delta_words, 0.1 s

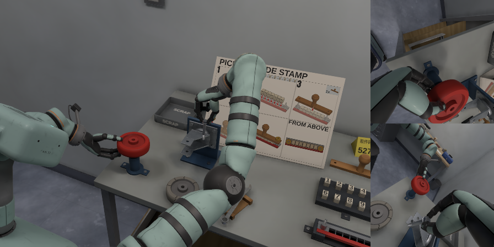R 74 597 816, 0 100 0, -90 0 44, 2, tips 13 29 104, 14 50 105, 6 37 53. L -177 725 852, 99 0 11, 0 -100 0, 23, tips 14 -22 104, 16 -58 105, 3 -58 105. Base. Camera 1682, 2 60 80, 100 -3 0

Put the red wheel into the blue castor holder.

R right 0 tipaway 0 close 2t501510497i501491497m500500500 L right 19 up 10 near 8 ccw 4 close 15t503466483i500525490m501514494 B500500500
